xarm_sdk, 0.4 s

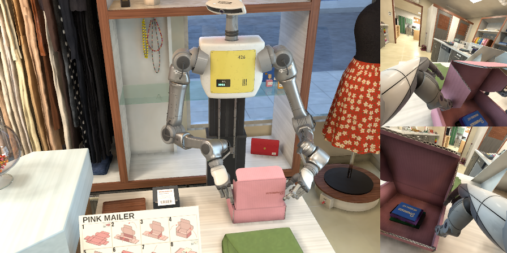R 509 -42 92, -1 34 -94, 100 -1 -1, 39, tips 13 14 134, 16 91 135, 6 47 80, -11 43 72. L 566 174 139, 6 -78 -62, -99 4 -15, 40, tips 12 -12 135, 16 -88 135, 7 -47 80, -11 -44 71. Base. Camera 1850 -230 1118, -89 1 -45, 2 100 -3
right.set_servo_cartesian([508.9, -41.7, 92.0, -179.2, -19.7, 89.3])
right.set_gripper_position(320)
right.move_thumb(12.6, 13.7, 133.6)
right.move_index(16.1, 91.0, 135.3)
right.move_middle(6.5, 47.0, 79.9)
right.move_ring(-10.6, 43.0, 71.5)
left.set_servo_cartesian([565.8, 173.9, 138.8, -166.1, -50.1, -103.2])
left.set_gripper_position(325)
left.move_thumb(12.1, -11.6, 134.6)
left.move_index(16.2, -87.9, 135.2)
left.move_middle(6.7, -47.0, 80.5)
left.move_ring(-10.7, -43.5, 71.3)
base.move(0.0, 0.0, 0.0)

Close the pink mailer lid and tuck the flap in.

right.set_servo_cartesian([509.1, -41.9, 78.9, -178.2, -19.6, 88.9])
right.set_gripper_position(296)
right.move_thumb(13.6, 19.7, 133.6)
right.move_index(15.1, 96.4, 135.3)
right.move_middle(6.5, 47.1, 79.4)
right.move_ring(-10.6, 43.0, 71.6)
left.set_servo_cartesian([590.6, 150.4, 138.9, -165.5, -54.8, -96.1])
left.set_gripper_position(315)
left.move_thumb(12.1, -12.6, 134.5)
left.move_index(16.1, -87.6, 135.2)
left.move_middle(6.7, -47.0, 80.9)
left.move_ring(-10.7, -43.1, 71.4)
